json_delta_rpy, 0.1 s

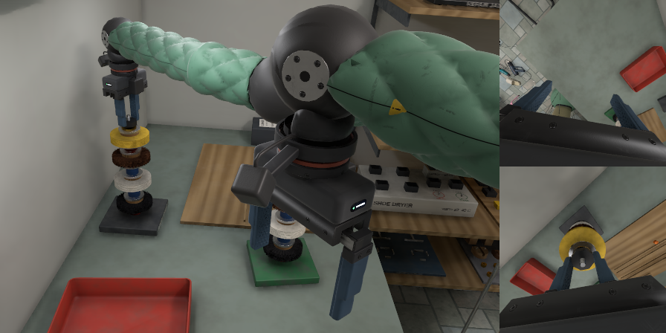R 662 -914 314, -2 0 -100, -91 -42 2, 38. L 825 -124 474, 0 0 -100, 0 -100 0, 110. Base. Camera 1090 112 777, -56 -68 -48, -79 61 6

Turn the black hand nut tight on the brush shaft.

{"right": {"grip": 0.46}}
